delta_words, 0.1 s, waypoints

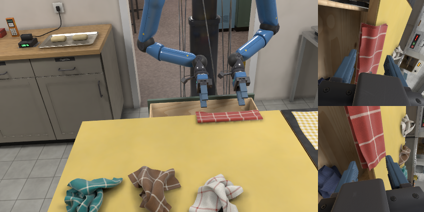R 159 714 1127, -1 50 -87, -1 -87 -50, 60. L 338 715 1127, 0 50 -87, -1 -87 -50, 60. Base. Camera 1547, -4 54 84, 100 7 0

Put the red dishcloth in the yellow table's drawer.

R down 22 near 8 tipaway 1 open 8 L down 22 near 7 tipaway 0 open 8 B500499500
